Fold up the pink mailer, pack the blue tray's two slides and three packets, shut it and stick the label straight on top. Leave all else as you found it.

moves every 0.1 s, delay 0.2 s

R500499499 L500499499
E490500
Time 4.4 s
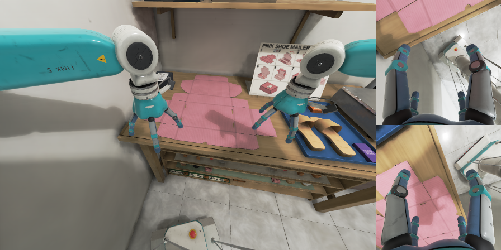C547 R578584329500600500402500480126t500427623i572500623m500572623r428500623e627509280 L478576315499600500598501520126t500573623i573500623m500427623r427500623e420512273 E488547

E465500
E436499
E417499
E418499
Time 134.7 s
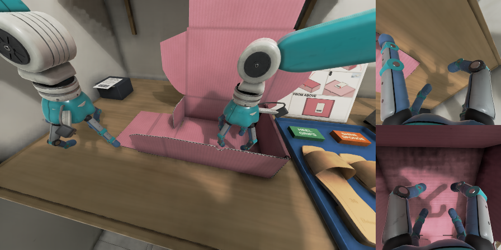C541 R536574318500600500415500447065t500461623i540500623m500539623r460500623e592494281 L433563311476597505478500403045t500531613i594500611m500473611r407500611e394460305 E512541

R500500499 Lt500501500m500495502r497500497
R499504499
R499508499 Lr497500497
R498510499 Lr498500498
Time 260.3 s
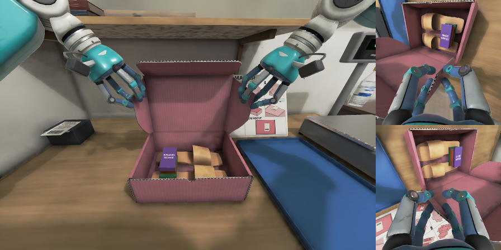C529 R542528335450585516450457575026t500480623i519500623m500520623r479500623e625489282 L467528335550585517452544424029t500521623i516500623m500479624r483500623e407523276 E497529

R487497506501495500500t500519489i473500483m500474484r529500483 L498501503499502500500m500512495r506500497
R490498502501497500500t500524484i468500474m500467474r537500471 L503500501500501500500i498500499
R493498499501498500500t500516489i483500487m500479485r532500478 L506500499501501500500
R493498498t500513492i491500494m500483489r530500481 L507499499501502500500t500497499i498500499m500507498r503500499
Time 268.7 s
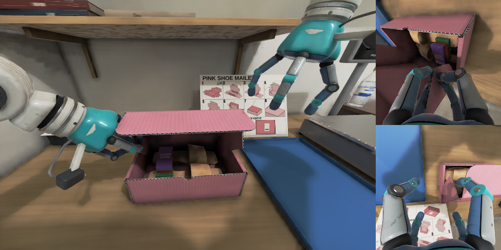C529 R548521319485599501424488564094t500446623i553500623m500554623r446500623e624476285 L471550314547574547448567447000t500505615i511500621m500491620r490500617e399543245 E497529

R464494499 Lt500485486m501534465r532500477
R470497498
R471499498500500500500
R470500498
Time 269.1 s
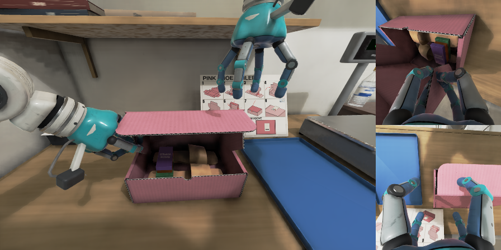C529 R531517319500599489424507564094t500446623i554500623m500554623r446500623e600472300 L471550314547574547448567447000t500504615i511500621m500491620r490500617e399543245 E497529

R469499498e472497507
R470499498e472496506
R471500498 Le503501500
R474508497
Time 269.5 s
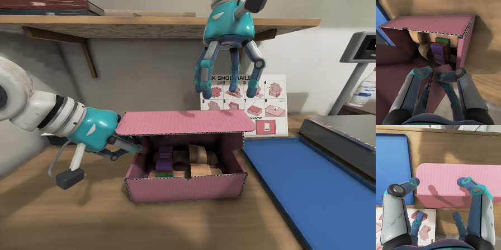C529 R517517318500599488424508564094t500446623i554500623m500554623r446500623e588472303 L471550314547574547448567447000t500504615i511500621m500491620r490500617e399543245 E497529

R480515497
R489513498
hold
hold
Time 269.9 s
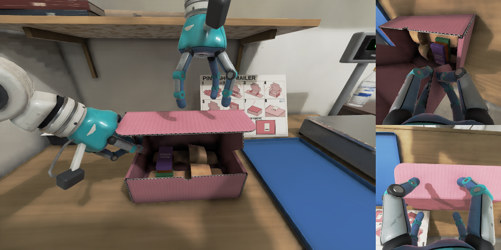C529 R507522317500599488424508564094t500446623i554500623m500554623r446500623e578473305 L471550314547574547448567447000t500504615i511500621m500491620r490500617e400543244 E497529

Lm501534465r531500478
Lm501534465
Lm501534465
Lm501534465
R501499500 Lm501534465
Lm501534464
Lm501535464
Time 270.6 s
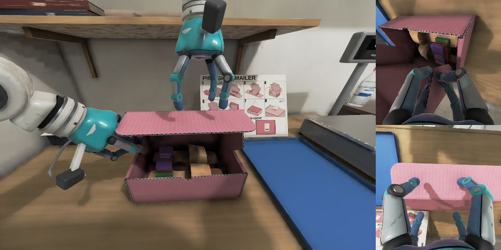C529 R507522317500599489424507564094t500446623i554500623m500554623r446500623e577474305 L471550314547574547448567447000t500504615i511500621m500491620r490500617e400543244 E497529

Li464500461m501535464
Lm501535464
R501503499501500500500 Lm501535464
R501512496503501500500 Lm501535464
R501519494505501500500 Lm501535464
R500521493506501500500 Lm501535464
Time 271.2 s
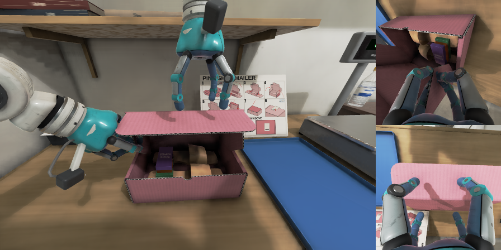C529 R507522316500599489424507564094t500446623i554500623m500554623r446500623e578474305 L471550314547574547448567447000t500504615i511500621m500491620r490500617e400543244 E497529

R500516495505501500500 Lt500491493i476500482m501523483r519500490
R500508497 L501501500498502500500t500499500i497500499m500503499r502500500
L499498500498503500500t500501500i501500500m500499500r499500500
L499497500498503500500t500503501i502500500m500498500r497500501
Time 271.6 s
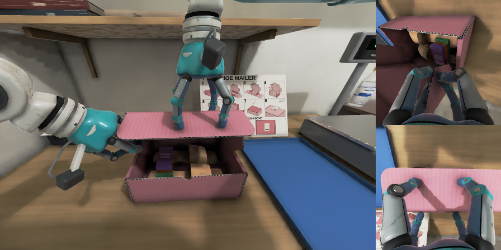C529 R507530314500600497425502566095t500446623i553500623m500554623r446500623e579477304 L471551314547574547448567447001t500504615i511500621m500491620r490500617e400543244 E497529

Rm500499500 L498495500499502500500t500504500i503500499m500497499r496500500
L497495500500502501500t500510503i511500500m500490500r491500502
L497495498499502501500t500517506i513500501m500485502r485500505
L497497493497501500500t500521507m500483503r486500505
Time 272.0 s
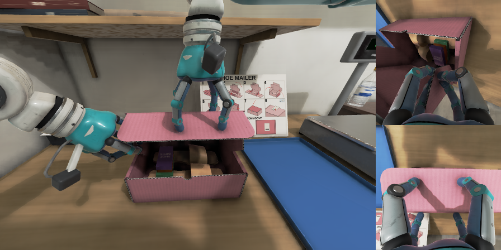C529 R507531314499600497425501566096t500446623i554500623m500555623r445500623e579478304 L470551314548575545446566448006t500507616i514500622m500488621r488500617e398542244 E497529

Rm500498500r501500499 L497498490496501500500t500520506i506500501m500484502r493500503
Rr501500500 L496499489495501500500m500488501r498500501
L495499485493501500500t500500501m500491501r500500501
Rm500498501r501500500 L493498480490501500500t500494500m500495501
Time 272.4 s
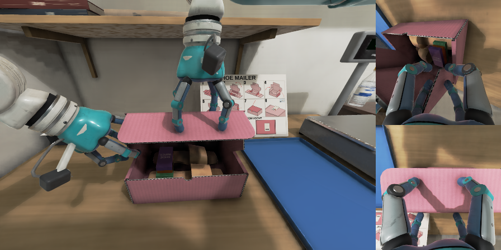C529 R507531314499600497425501566096t500446623i555500623m500555623r445500623e579478304 L468550312548577542444564447042t500529623i526500623m500473623r474500622e397542244 E497529

L488496479489500501500t500493499m500499501
Rr502500500 L477493486490498505500m500505500
L470490493491498508500m500507499
Rr501500500 L467488496492498509500m500509499
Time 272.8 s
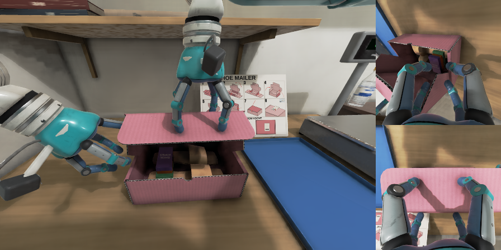C529 R507531314500600497425502566095t500446623i555500623m500555623r446500623e579478304 L465549304548582531444556439049t500528624i526500623m500465624r474500623e394540243 E497529

Rm500498500r499500500 L473490496494498507500
Rm500498500 L487494497m500503500
hold
L500499499
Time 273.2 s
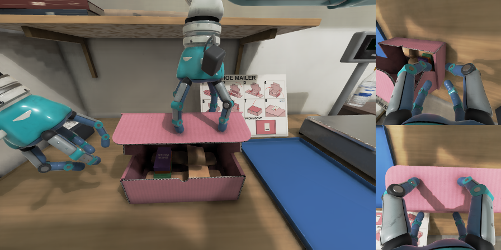C529 R507531314500600497425502566095t500446623i555500623m500554623r447500623e579478304 L452546301538590522441542432041t500527623i526500623m500473623r474500623e387534246 E497529

hold
R501501498504500500500t500503500i496500500m500497500r504500500 L493500502500496499500t500501500i502500500m500498500r498500500
R501506496514501500500t500507500i491500500m500491500r510500500 L479501508502489496500
R501512496519502500500t500506500 L467502512503483494500e491506472
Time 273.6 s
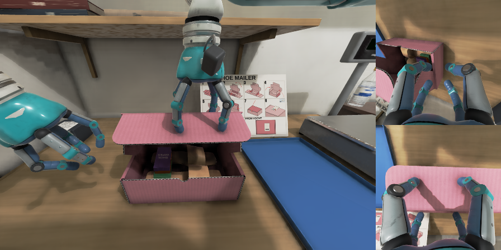C529 R507531314500600498425501566095t500446623i555500623m500554623r446500623e579478304 L451545301537590522441542431040t500526623i526500623m500474623r474500623e387534246 E497529

R500516498517501501500t500502500i496500500m500496500r503500500 L463503512503481494500
R500518501512501501500t500495500i503500500m500504500r494500500 L464503513503481494500
R500518504508500500500t500493500i506500500m500507500r491500500 L463503514504480493500
R500519504507500500500t500494500i506500500m500507500 L463503514504480493500
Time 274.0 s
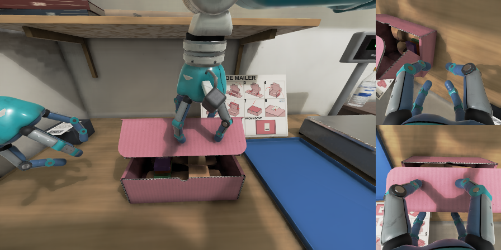C529 R508536314499598521426485566084t500451623i550500623m500548623r453500623e580478304 L438547307538586535463548421042t500527623i528500623m500472623r472500623e384536237 E497529

R500523501509500500500t500496500i504500500m500504500 L464503513503480493500
R501522499510500501500m500501500r499500500 L465503513503481494500
R500516499507500501500 L464503514503481494500
R500511499504500500500t500501499 L464503514503480493500
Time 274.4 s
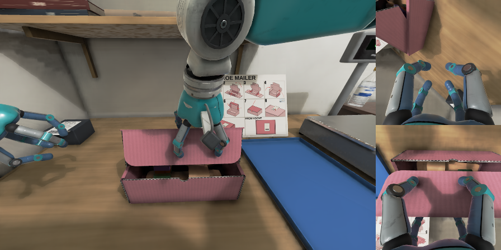C529 R507545315499594533426477563099t500443623i557500623m500556623r445500623e580483304 L422548313534580549493555416042t500527623i528500623m500472623r472500623e382537226 E497529

R500509499503500500500t500502500i499500501 L464503513504480493500e509508491
R500509500t500503500i498500501m500499500 L464503513504481494500e510508493
R500508500t500504500m500498500 L464503514503481494500
R500506500500500500500t500505501i495500501m500495501r505500501 L465503514503481494500
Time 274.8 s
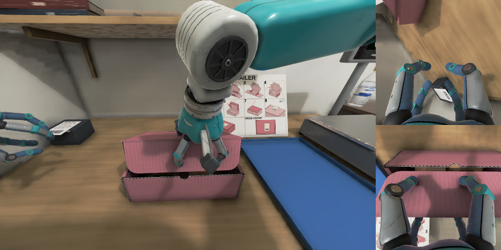C529 R507550314498592539427472562101t500442623i558500623m500556623r445500623e579486304 L406550319526574562522558422042t500527623i528500623m500472623r472500623e384540221 E497529

R500505499t500508501i489500501m500489501r512500501 L465503514503480493500
R500505498 L465502513503480493500
R500505498r512500500 L464502514504481494500
R500504498t500505500i493500500r509500500 L464502514504481494500
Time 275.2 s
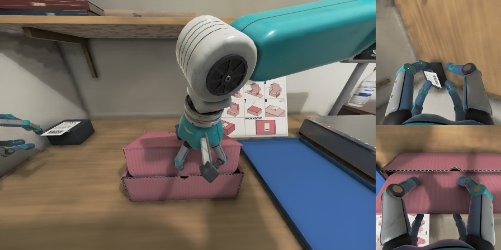C529 R507553314498592540427472562096t500445623i555500624m500555623r446500623e579488303 L390552326514569571549557434043t500527623i528500623m500472623r472500623e388542221 E497529

R500504498t500503500i495500500m500494500r507500500 L465502514503481494500
R501503498t500502500i497501500m500495500r505501500 L472502511502484495500
Rt500501500i499501500m499497500r504501500 L486501505501492497500
Rt500500499i500501499m499498500r503501500 L496499501501497499500
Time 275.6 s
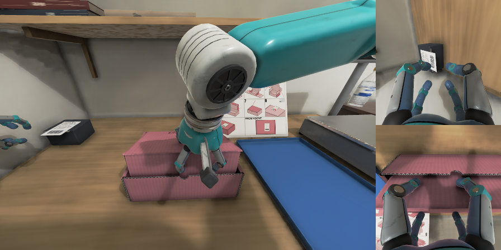C529 R507555313498592540427471562091t500448624i552500624m500553624r448500623e578490303 L374553332499565576570554454043t500527623i528500623m500472623r472500623e391544225 E497529

Ri501501499m499499500r502501500
Rt500499500i501501500m499499500r501501500
Ri500501500m499499500r501501500
Ri500501500m499500500r501501500
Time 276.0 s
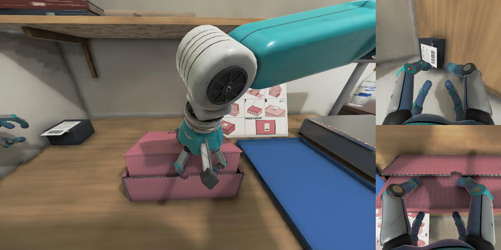C529 R508555313498592540426471561093t500446623i554500623m500553623r448500623e579490303 L372553333497564576573554458043t500527623i528500623m500472623r472500623e392544226 E497529

R500500500 L501499500
R500500500500500500500
hold
hold
R501498498496500500500r501500500
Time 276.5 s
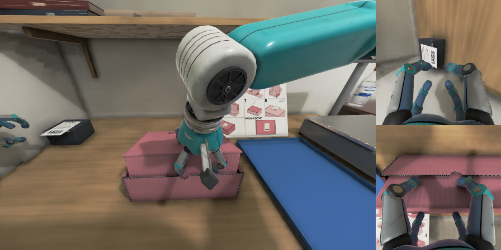C529 R508555313498592540427472562094t500445623i555500623m500553623r448500623e578490303 L372553333496564576573554458043t500527623i528500623m500472623r472500623e392544227 E497529

R501497497492499499500r501500500
R501497496491499499500t500498500i501500500m500501500r499500500
R500497495491499500500t500498500i501500500
R500500493494499500500t500497500i502500500m500501500r498500500
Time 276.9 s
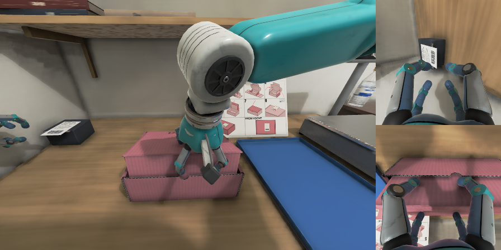C529 R508554313498594533426477563095t500446623i555500623m500555623r447500623e579489303 L372553333497564576573554458043t500527623i528500623m500472623r472500623e392544226 E497529

R500504491496500500500t500497500i502500500m500501500r498500500
R500507491i502500500
R500508491498500500500t500502500i499500500m500499500r502500500e498502500
R500511490t500508500i493500500m500492501r509500501e498505499
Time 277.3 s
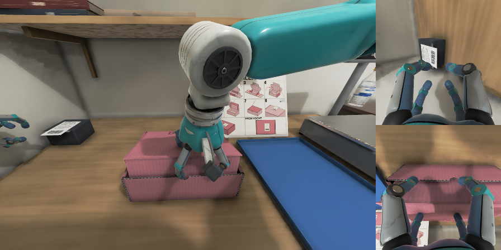C529 R508555310498597526426481564102t500442623i556500623m500558623r443500623e580490303 L372553333497564576573554458043t500527623i528500623m500472623r472500623e392544226 E497529

R500513491t500515500i482500500m500481501r520500501
R501511494499500500500t500525497i466500495m500464496r536500495
R501508497t500534492i453500485m500451485r549500484
R500507499499500500500t500491500i512500500m500510499r489500500
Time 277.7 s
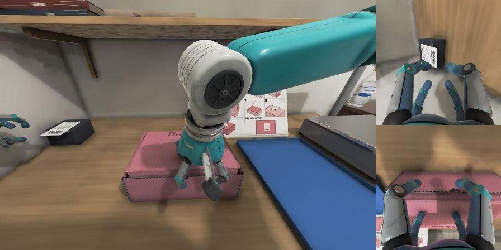C529 R508561307498597525426482564082t500453623i546500623m500549624r453500623e579492302 L372553333497564576573554458043t500527623i528500623m500472623r472500623e392544226 E497529

R500506499m500528503
R500503499499500500500i535500506m500542504
Ri523500501m500518500r479500500
Ri507500500m500503499r487500499
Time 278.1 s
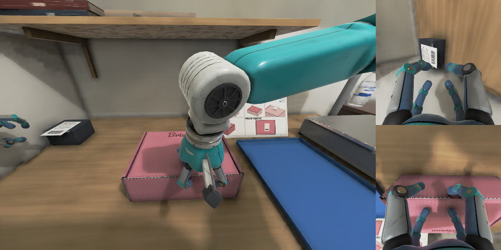C529 R508563306498597524426483565078t500453623i540500623m500545624r459500623e579494302 L372553333497564576573554458043t500527623i528500623m500472623r472500623e392544227 E497529

Rm500496500r493500499
Rr501500500
Rr504500500
Rr504500501
R500498499
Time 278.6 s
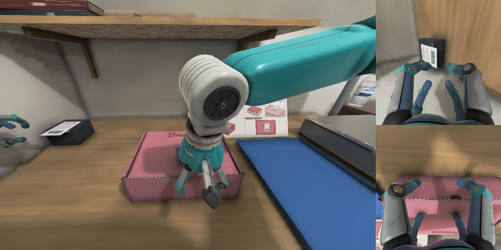C529 R508564306498597523426483565091t500449623i552500623m500553623r445500623e579495302 L372553333497564576573554458043t500527623i528500623m500472623r472500623e392544226 E497529

hold
Rr501500500
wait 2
R501485501 L498513513502500500500t500498499i497500499m500503499r503500499
R502472502500499500500t500503500i496500500m500495500r504500500 L495528528505500501500t500492497i489500496m500511496r511500496
R503472505499495499500t500511500i488500500m500487500r512500500 L495533534506500501500t500496500i496500500m500505500r505500500
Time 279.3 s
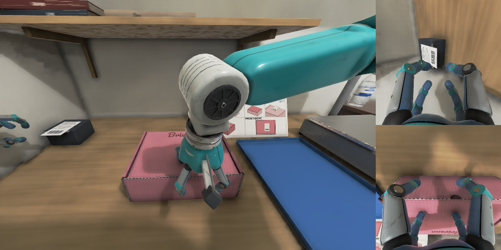C529 R508563306498597523426483565090t500448623i552500623m500552623r448500623e579495302 L372554333496564577573554458042t500527623i528500623m500472623r472500623e392544226 E497529

R505480508499489498500t500511500m500487500r512500500 L496529532505500500500t500499500i498500500m500502500r503500500
R507486512499484498500i488500500m500488500r512500500 L497518527504500500500t500489496i484500493m500516493r516500493
R508490514498481498500t500509500i488500500m500489500r511500500 L498507522t500500501i501500501m500499501r499500501
R509493516497480498500t500504499i494500499m500494499r506500499 L499501519t500494498i492500497m500509497r509500497
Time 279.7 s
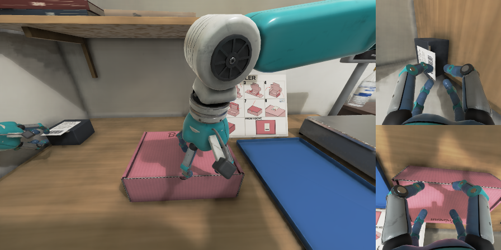C529 R510553309497598522419485556070t500458623i542500623m500541623r458500623e581488303 L370567347497558581573557462032t500523622i522500622m500478622r478500622e396544235 E497529

R510495517497479497500t500517496i477500493m500477493r523500493 L500499518t500503503i505500504m500495504r495500504
R510497518498478497500t500505500i497500500m500497500r503500500 L500498511t500499502i501500503m500499503r500500503
R510497517498478497500t500512497i483500495m500484496r517500495 L500498503t500500502i501500503m500499503r499500503
R510496517498478497500t500496502i507500503m500508503r492500503 Lt500497501i498500501m500503501r503500501
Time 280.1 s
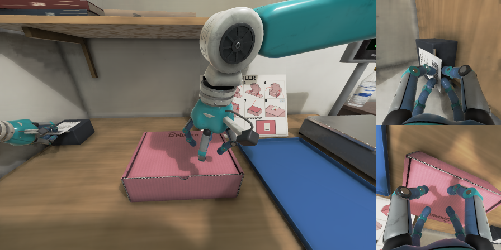C529 R514551316495598517405490529042t500470621i526500621m500526620r474500621e586483303 L370568356496557582573558463022t500518622i517500621m500484621r484500621e396542243 E497529

R510495518498478498500r493500502 L500497500t500495500i496500500m500505500r505500500
R510496518497478498500 L500497500t500495500i495500500m500505500r505500500
R510496518497478497500t500498501 Lt500495500i495500500m500505500r505500500
R510496517498478497500e499493501 Lt500495500i495500500m500505500r506500500
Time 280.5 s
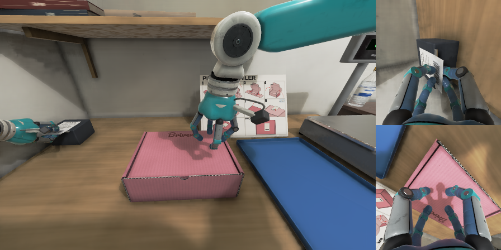C529 R518550324494599512400494497046t500469623i529500623m500529622r471500623e590481302 L370568356496557582573558463017t500515623i516500623m500485623r486500623e396541244 E497529

R510496517498478498500 L499498499t500495500i495500500m500506500r506500500
R510496518498478498500 L500497499t500495500i495500500m500506500r506500500
R510496518498478497500 Lt500500499i495500500m500501499r507500499
R509496518498478497500 Li494500500
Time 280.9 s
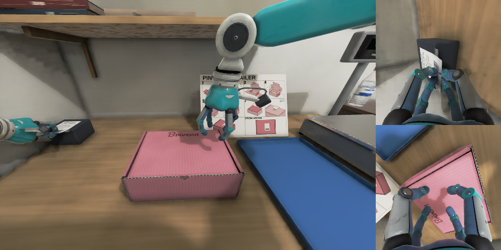C529 R522548332495600506406497465050t500468623i531500623m500532623r468500623e590478302 L369567356496557582573558463007t500510624i510500623m500490624r491500624e396541245 E497529

R509496518498478497500 L500499500t500491495i489500493m500514492r514500492
R510496517498478497500 Lt500478486i471500477m500531478r531500475
R509497516498479498500 L500499500t500469475i461500457m500541459r542500454
R505498510498487499500 L501501499t500469472i460500453m500542453r542500449
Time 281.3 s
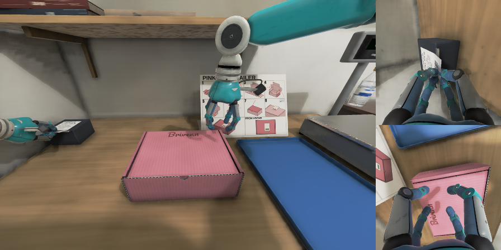C529 R526547340498600502422500437050t500468623i531500623m500532623r468500623e589478303 L369567356496557582573558463003t500508622i508500624m500492623r492500625e396541244 E497529

Lt500470473i461500455m500541454r541500451
Li462500456r540500452
R501498499 Lr540500453
L501503496497500499500
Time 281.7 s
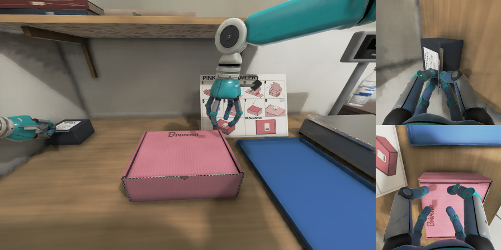C529 R528547343499600499433499426050t500468623i531500623m500532623r468500623e587478303 L369565357496556583572559464000t500505621i506500622m500494622r495500623e396541245 E497529

L501497497495500499500
L501489498494500499500
L501481500493500500500
R500498498 L500474504493500500500t500473476i464500461m500538459r539500457
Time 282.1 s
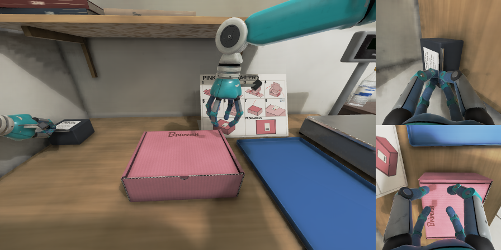C529 R529547343500600499433499426050t500468623i531500623m500532623r468500623e587478303 L369564357496559581573557462000t500505621i506500622m500494622r495500623e396540245 E497529

L499473507493500500500t500478483i469500471m500534469r534500468
L499472508493500499500t500479484i470500473m500532471r533500470
L500468505494501499500
L501463502494501500500
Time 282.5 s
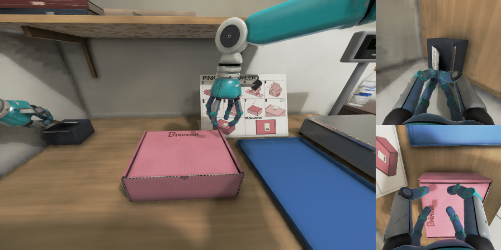C529 R529547343500600499433499426050t500468623i531500623m500532623r468500623e587478303 L369555359496567574573553456000t500505621i506500622m500494622r495500623e393536251 E497529

L501461499495500500500
L503461498496500500500
L511466495497500500500
L521473492498500500500
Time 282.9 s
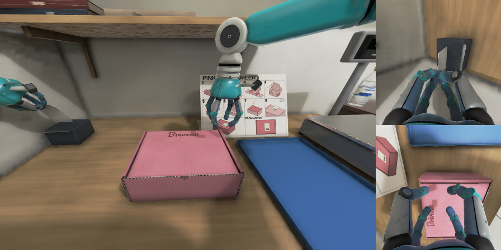C529 R529547343500600499433499426050t500468623i531500623m500532623r468500623e587478303 L370540360497573569573549452000t500505621i506500622m500494622r495500623e389528257 E497529

L533483490
L544492488499500500500
L551497486
L553498486
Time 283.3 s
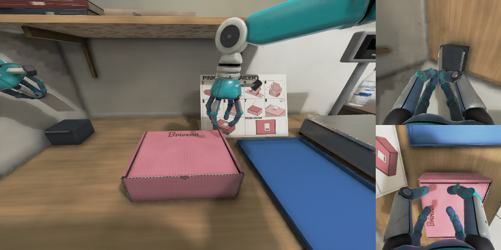C529 R529547343500600499433499426050t500468623i531500623m500532623r468500623e587478303 L381531357497574567573547451000t500505621i506500622m500494622r495500623e389527259 E497529

L554498486
L552498486
L553498486500500499500
L553498486
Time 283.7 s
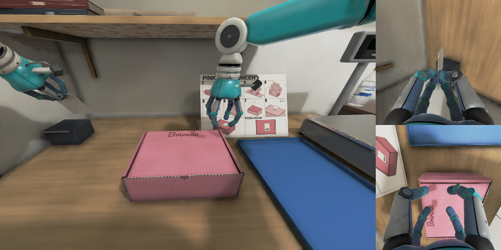C529 R529547343500600499433499426050t500468623i531500623m500532623r468500623e587478303 L404530351497575567573547451000t500505621i506500622m500494622r495500623e397533258 E497529

L553498486
L553498486500500500500
L553498486
L554498486
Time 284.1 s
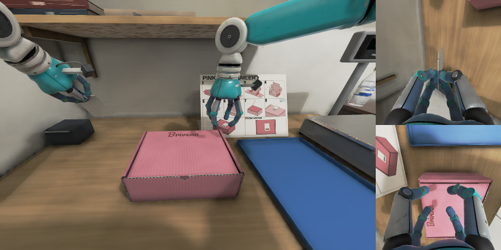C529 R529547343500600499433499426050t500468623i531500623m500532623r468500623e587478303 L426530345497575567573547451000t500505621i506500622m500494622r495500623e407538259 E497529

L552498486
L552498486
L553498486
L553498486i470500474m500533470r532500471
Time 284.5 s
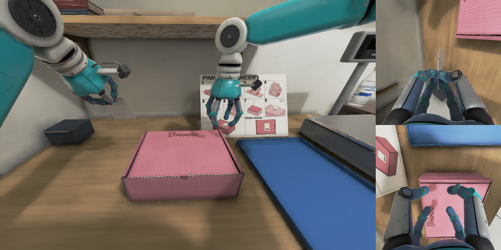C529 R529547343500600499433499426050t500468623i531500623m500532623r468500623e587478303 L449530340497575566573547451000t500505621i506500622m500494622r495500623e420540262 E497529

L553498486e531497504
L553498486e531495504
L552498486e533495503
L553498485e535494502
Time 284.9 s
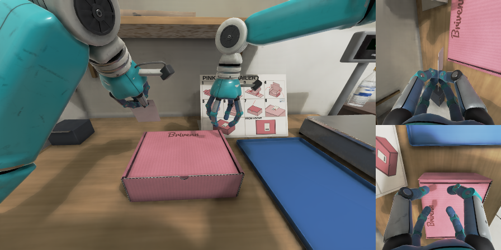C529 R529547343500600499433499426050t500468623i531500623m500532623r468500623e587479303 L472530334497574567573547451000t500505621i506500622m500494622r495500623e434540264 E497529

L552499486e533492502
L548501488e523488507
L535508495e512491507
L521515502t500477482i469500472m500534468r534500469e503495504
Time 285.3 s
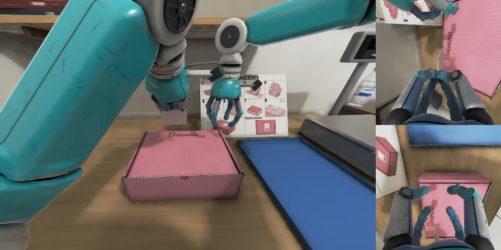C529 R529547343500600499433499426050t500468623i531500623m500532623r468500623e587479303 L495530329496575567573547451000t500505621i506500622m500494622r495500623e448537265 E497529

L510511503t500478483i471500474m500533470r532500471e499499502
Le499500501
L500499499
hold
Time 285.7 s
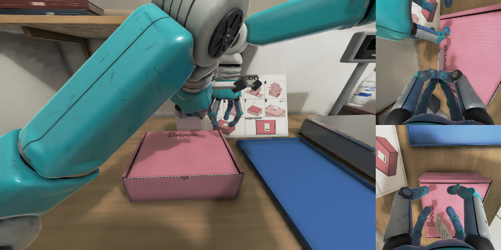C529 R529547343500600499433499426050t500468623i531500623m500532623r468500623e587478303 L503534329496574567573547451000t500505621i506500622m500494622r494500623e451535267 E497529

hold
hold
L499499499500499500500
hold
hold
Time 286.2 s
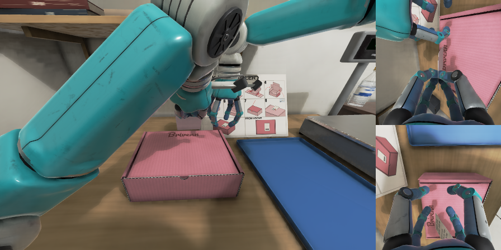C529 R529547343500600499433499426050t500468623i531500623m500532623r468500623e587478303 L503534329497575567573547451000t500505621i506500622m500494622r494500623e451535267 E497529

hold
L501508497
L502517496
L501517496
L500511497
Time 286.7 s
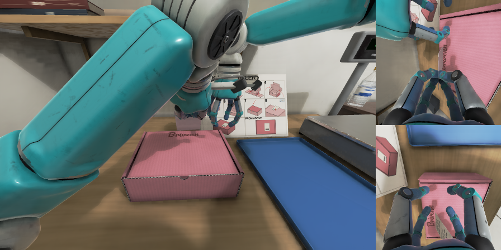C529 R529547343500600499433499426050t500468623i531500623m500532623r468500623e587478303 L503536329496575566574547452000t500505621i506500622m500494622r494500623e451535266 E497529

L500509498500501500500
L500509498
L500511495500500500500t500478484i471501475r533500470
L500512491
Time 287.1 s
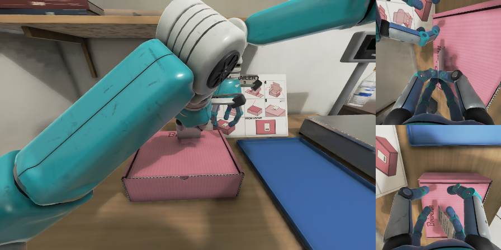C529 R529547343500600499433499426050t500468623i531500623m500532623r468500623e587478303 L503542328497575567574547451000t500505621i506500622m500494622r494500623e449538264 E497529

L500514488e494507492
R498499499 L500515487
R490502496 L501517486503500500500
R481505494 L501517486506500500500
